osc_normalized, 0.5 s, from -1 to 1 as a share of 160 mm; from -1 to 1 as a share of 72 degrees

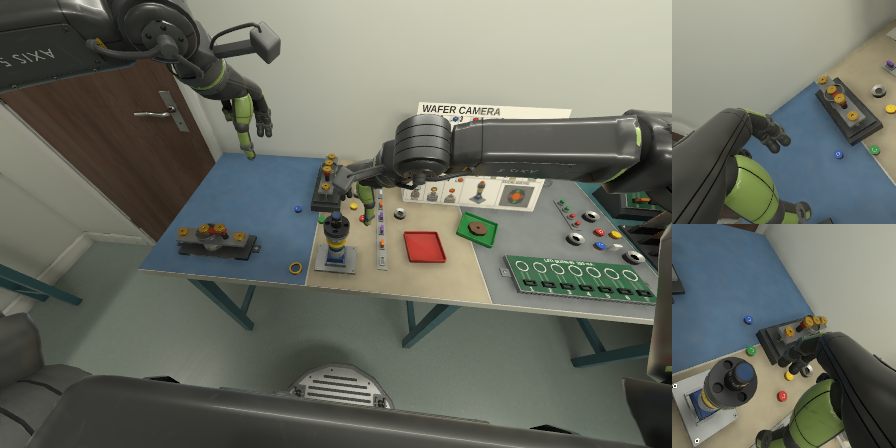R 441 -1 193, 0 1 -100, 83 55 1, 71, tips 15 3 124, 24 90 126, 6 90 126, -10 40 66, -22 39 60. L 482 200 313, 0 0 -100, -100 1 0, 63, tips 15 -7 125, 24 -85 126, 6 -86 126, -10 -41 66, -22 -39 60. Base. Head 6 50. Camera 100 9 545, 63 6 -77, 10 -99 0

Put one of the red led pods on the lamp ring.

[-0.037, -0.665, -0.066, -0.003, 0.006, -0.251, -0.49, 0.000, 0.000, 0.000, 0.000, 0.000, 0.000, 0.000, 0.000, 0.000, 0.000, 0.000, 0.000, 0.000, 0.000, 0.000, -0.002, -0.005, 0.002, 0.000, 0.000, 0.000, -0.32, 0.000, 0.000, 0.000, 0.000, 0.000, 0.000, 0.000, 0.000, 0.000, 0.000, 0.000, 0.000, 0.000, 0.000, 0.000, 0.000, 0.000, 0.000, 0.000, 0.000]
